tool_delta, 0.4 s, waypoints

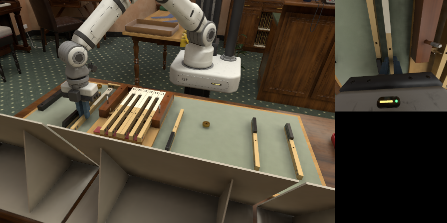R -278 496 712, 1 100 0, 97 -1 -22, 11. Base. Camera 529, 2 55 83, 100 -4 0

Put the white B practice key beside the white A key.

R500510426500500500489
